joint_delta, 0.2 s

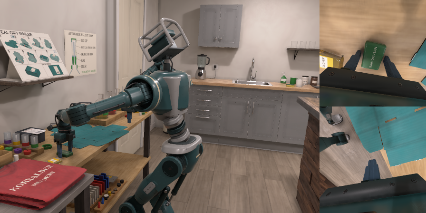R joints -61 140 34 111 102 -50 -32, 415 -240 69, -1 0 -100, 100 -5 -1, 0. L joints 63 60 -80 96 75 -78 38, 451 330 13, 0 0 -100, 3 -100 0, 63. Torso joints 347. Base. Camera -606 1353 574, 43 -88 -20, -89 -45 4

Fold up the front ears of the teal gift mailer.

L500500500501499500501503 B500500500
